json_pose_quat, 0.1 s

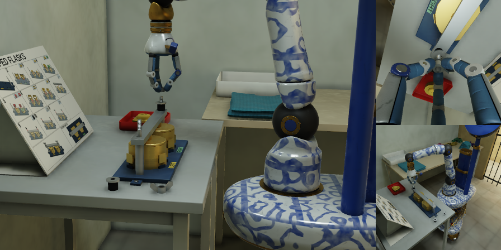R 414 -161 171, -1 0 -100, 100 -3 -1, 14, tips 0 -14 146, 12 7 147, -14 8 147. Base. Camera 222 1305 420, 8 -97 -24, -100 -8 2
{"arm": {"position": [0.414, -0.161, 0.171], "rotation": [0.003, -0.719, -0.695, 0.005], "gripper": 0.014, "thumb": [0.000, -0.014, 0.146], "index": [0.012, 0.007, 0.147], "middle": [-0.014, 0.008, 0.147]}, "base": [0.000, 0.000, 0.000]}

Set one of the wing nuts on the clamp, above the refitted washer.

{"arm": {"position": [0.415, -0.160, 0.164], "gripper": 0.000, "thumb": [0.000, -0.007, 0.143], "index": [0.004, 0.002, 0.142], "middle": [-0.004, 0.003, 0.142]}}
